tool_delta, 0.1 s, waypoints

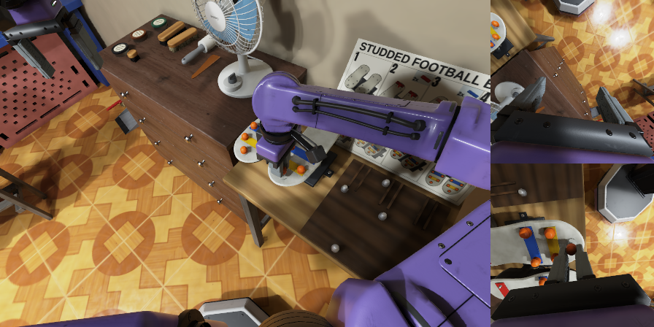R 18 495 315, 0 100 0, -59 0 -81, 17. L -383 264 442, 0 100 0, -100 0 -10, 94. Base. Camera 681, -10 83 55, 99 13 0

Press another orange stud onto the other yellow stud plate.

R500499515500499500483 L500500500 B500500500
